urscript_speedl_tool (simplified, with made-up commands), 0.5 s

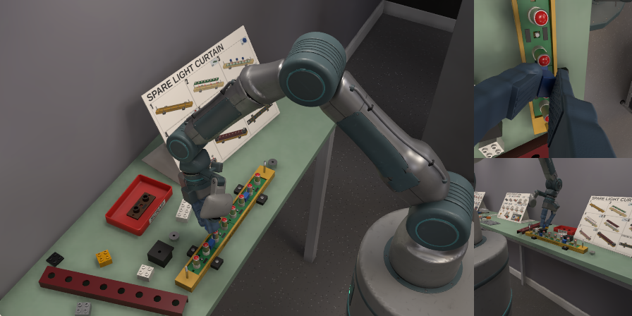R -64 1187 935, 19 96 -22, 62 -30 -73, 13. Base. Camera 1276, 0 71 70, 100 0 0

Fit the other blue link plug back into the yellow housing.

speedl(in_tool([0.138, -0.034, 0.002, -0.02, 0.18, -0.58]), a=5)
rq_move(255)
set_base([0.000, 0.000, 0.000])
